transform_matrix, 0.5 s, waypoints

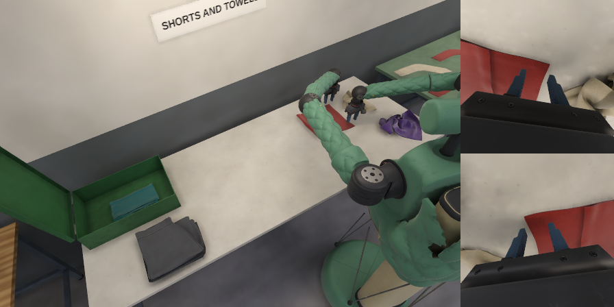R 759 -123 61, 0 0 -100, -22 97 1, 44. L 990 -70 59, -1 1 -100, 22 -97 -1, 44. Base. Camera -415 779 1317, 66 -5 -75, -19 -97 -11
right matrix: -0.974 -0.225 -0.005 0.759 -0.225 0.974 0.004 -0.123 0.004 0.005 -1.000 0.061; gripper: 0.044
left matrix: 0.975 0.223 -0.005 0.990 0.223 -0.975 0.011 -0.070 -0.003 -0.011 -1.000 0.059; gripper: 0.044
base: 0.000 0.000 0.000

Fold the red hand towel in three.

right matrix: -0.975 -0.224 -0.001 0.759 -0.224 0.974 0.004 -0.123 0.000 0.005 -1.000 0.020
left matrix: 0.975 0.223 -0.001 0.989 0.223 -0.975 0.010 -0.071 0.001 -0.010 -1.000 0.018
